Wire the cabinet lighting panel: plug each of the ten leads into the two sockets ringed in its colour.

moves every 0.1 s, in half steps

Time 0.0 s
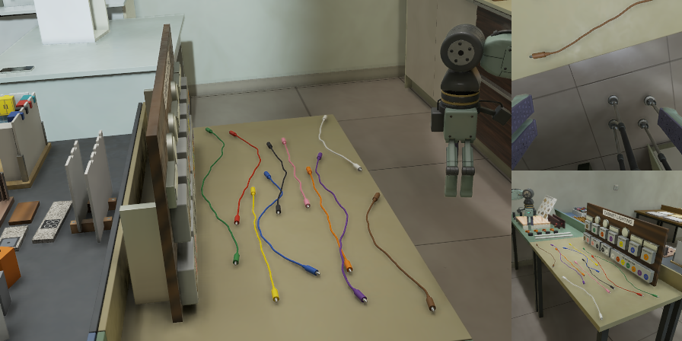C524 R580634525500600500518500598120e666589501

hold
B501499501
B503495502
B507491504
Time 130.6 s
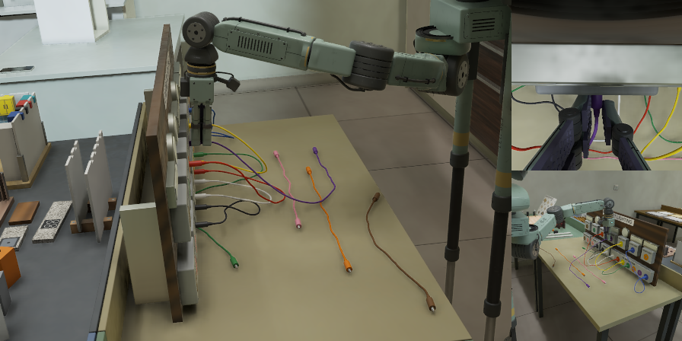C524 R457635604490599498489500599011e550596591

R502500500500500498511
hold
hold
hold
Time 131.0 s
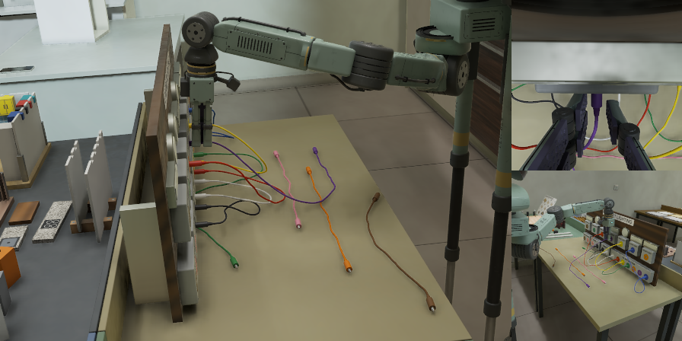C524 R457635604490600499489500599022e550596591

hold
hold
R504490502
R508474503
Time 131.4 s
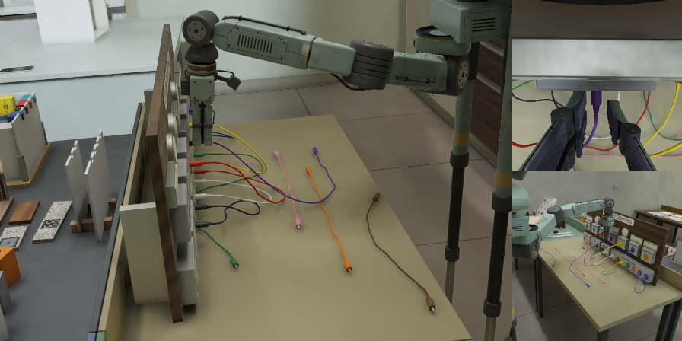C524 R458634604490600499489500599022e550595591

R525460513500504500500e519474496
R547452528500512500500e536468486
R567460547500526500500e547478476
R581476562500542500500e555492466
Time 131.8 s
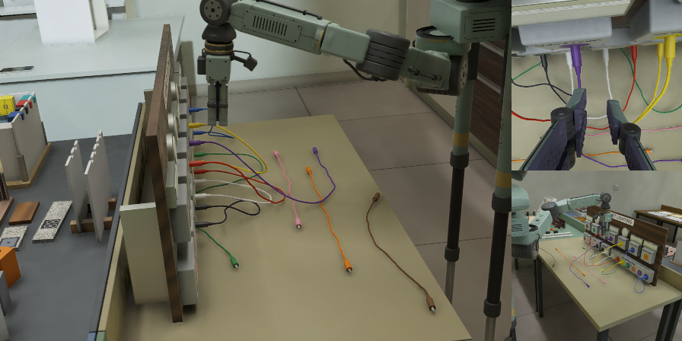C524 R469625612489599500503501600022e557590588

R586498573502554500500e551506464
R585516579502558500500e540518469
R582530583502558498500e529526473
R578540584502558498500e519532478
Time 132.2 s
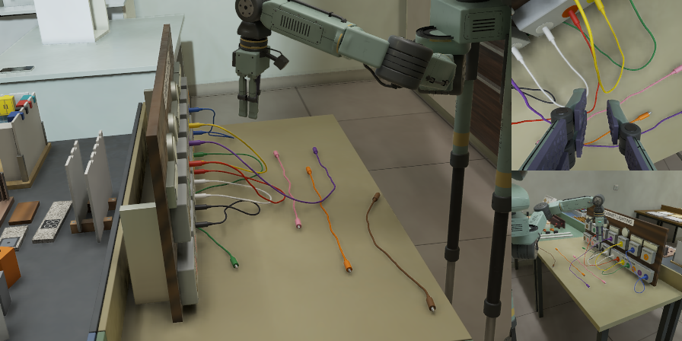C524 R488629630489599504545501589022e567593581

R574546584502558498500e508536483
R572550584502558498500e499538488
R570552585502556498500e491540493
R570558585502558498500e484542496
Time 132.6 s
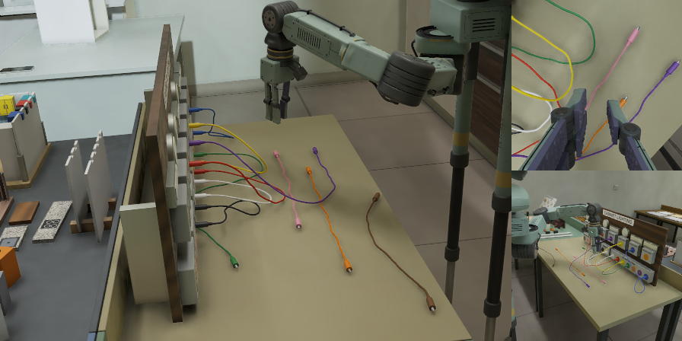C524 R504640648492599508578501562022e568600578

R568560583502558500500e477540503
R568560585502560500500e471540506
R567558579502556498500e466538512
R562556572502548498500
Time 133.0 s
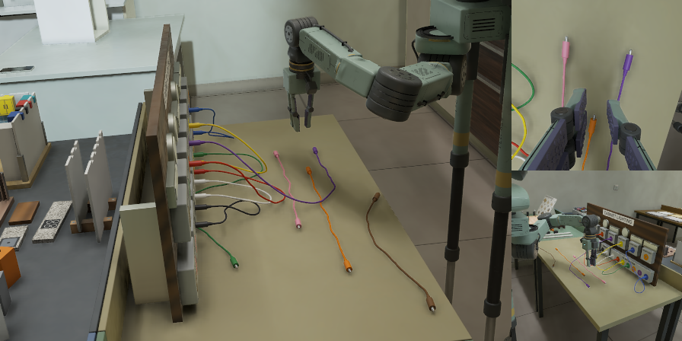C524 R518653666497599511597501524022e562608579

R551554557502534498513
R539550543502520498500
R527544529
R514534516500502500500
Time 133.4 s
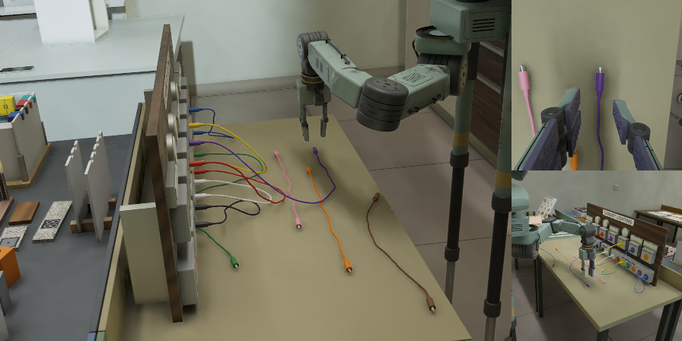C524 R526662674499599512599500511035e556615582

R505522507
hold
R500500500
hold
hold
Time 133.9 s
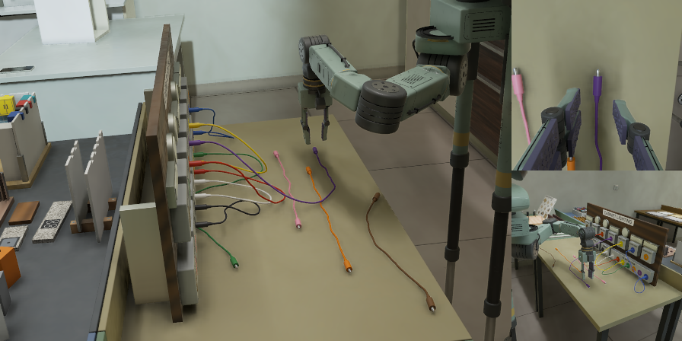C524 R526665675499599512599500511035e556616582

R500518500500502500482e502500498
R500534500500506500500e502512496
R500540500
R500538500500504500500
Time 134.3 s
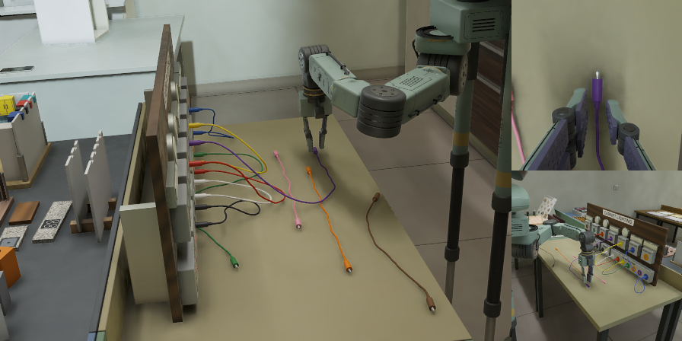C524 R526672675499599512600500508017e556618582

R500530500
R500520500
R500510500
hold
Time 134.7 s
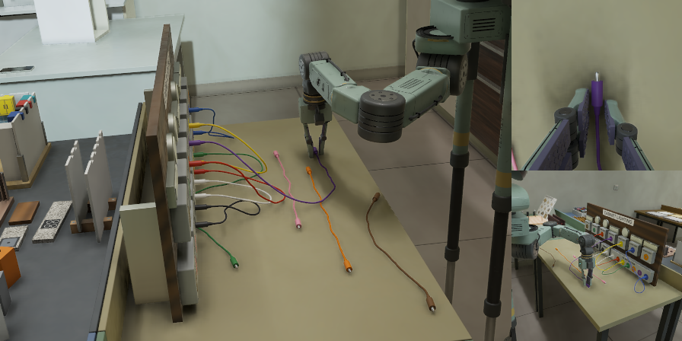C524 R526676675499599512600500507017e556621582

R500502500500500500483
hold
hold
hold
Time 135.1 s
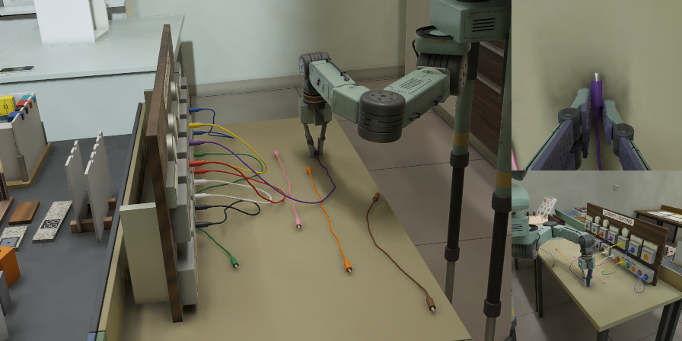C524 R526676675499599512600500507012e556621582

hold
hold
hold
hold
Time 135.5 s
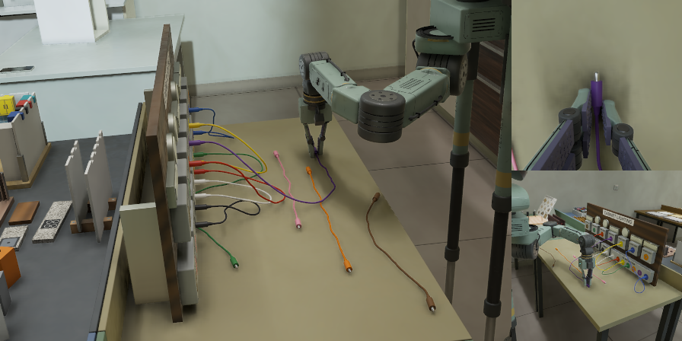C524 R526676675499599512600500507011e556621582

hold
hold
R496484501
R490464501500498500500
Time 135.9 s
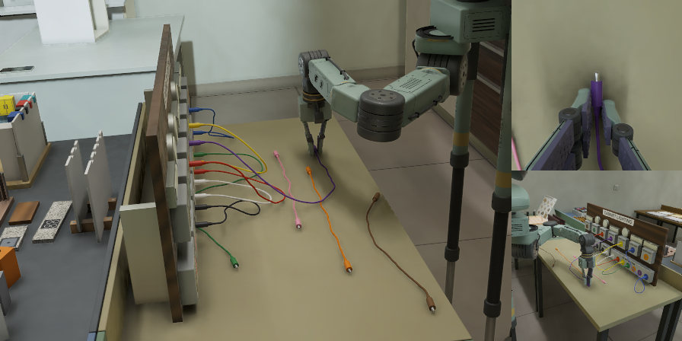C524 R526673675499599512600500507011e556621582

R471446503500486500500
R451436504500472500500e482456516
R437432506500456500500e477446523
R427430507500442500500e474444529
